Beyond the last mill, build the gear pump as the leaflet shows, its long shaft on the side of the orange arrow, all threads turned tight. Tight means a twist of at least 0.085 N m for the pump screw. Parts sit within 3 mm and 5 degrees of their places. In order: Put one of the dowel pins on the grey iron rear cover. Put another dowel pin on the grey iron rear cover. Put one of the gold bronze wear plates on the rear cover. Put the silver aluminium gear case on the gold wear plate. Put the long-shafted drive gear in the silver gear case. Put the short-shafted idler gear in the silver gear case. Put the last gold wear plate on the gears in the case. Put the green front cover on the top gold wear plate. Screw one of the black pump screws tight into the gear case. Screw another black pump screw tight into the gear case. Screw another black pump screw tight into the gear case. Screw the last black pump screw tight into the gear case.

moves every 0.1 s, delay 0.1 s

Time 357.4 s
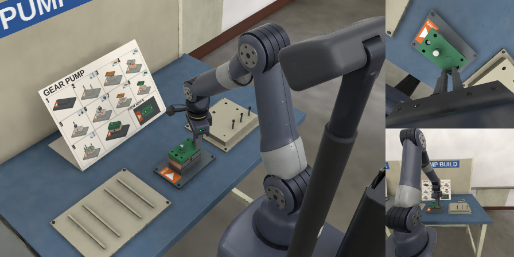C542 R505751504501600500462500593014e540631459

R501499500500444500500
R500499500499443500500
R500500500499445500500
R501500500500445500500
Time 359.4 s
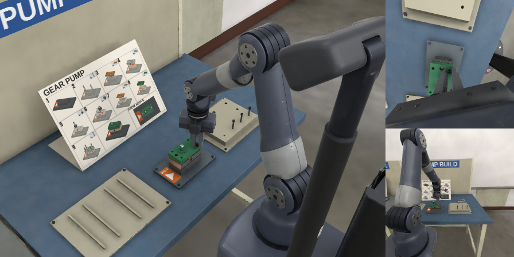C542 R505751504500600499600500496014e540631459

R500500500500452501486
R500500500500489501500
R500500499500529500500
R500500499500548500500
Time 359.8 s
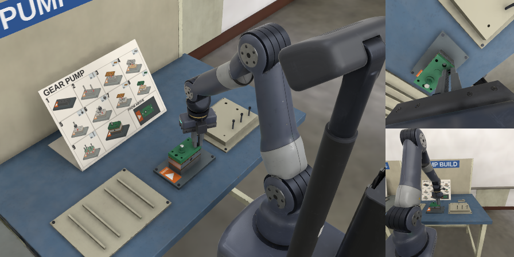C542 R505751504500600499597500523009e540631459

R500500499500551500500
R500500499500551500500
R500500499500551500500
R500500499500552500500
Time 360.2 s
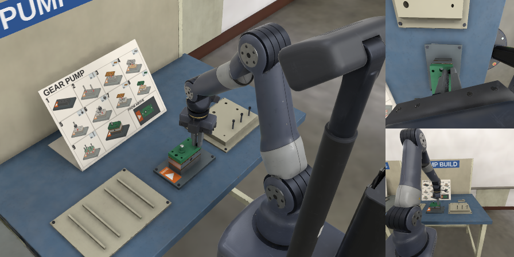C542 R505751504499600500582500443008e540631459

R500500499500551500500
R500500499500551500500
R500500499500551500500
R500500499500552500500
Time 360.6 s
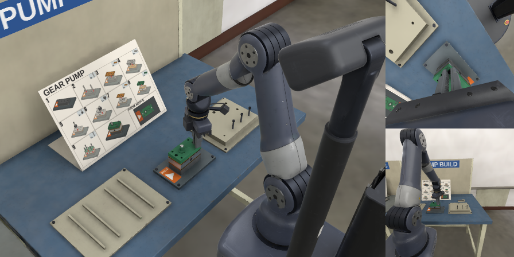C542 R505751504500600500520500402008e540631459

R500500499500548500500
R500500499500531500500
hold
hold
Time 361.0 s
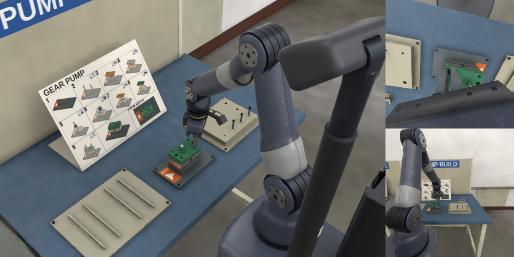C542 R505751504500600500475500403008e540631459

hold
R500500499500524500500
R500500499500547500500
R500500499500555500500
